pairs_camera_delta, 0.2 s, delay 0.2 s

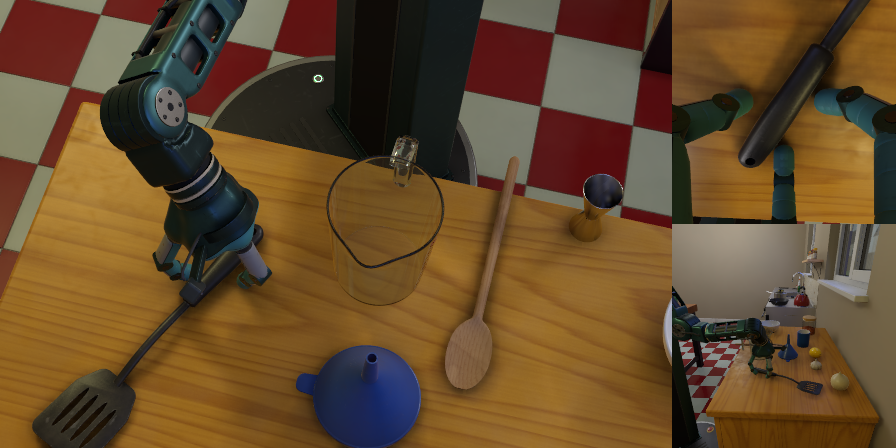R -130 39 1228, -2 45 89, -78 -56 27, 54, tips 0 -36 153, 31 18 153, -30 18 153. Camera 1132, 2 -45 -89

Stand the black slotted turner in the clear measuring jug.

position x=+0 y=+0 z=+1 rotation rx=+0.0 ry=+0.0 rz=-0.1 grip=-22 thumb thumb_x=+0 thumb_y=+13 thumb_z=+0 index index_x=-11 index_y=-6 index_z=+0 middle middle_x=+11 middle_y=-6 middle_z=+0
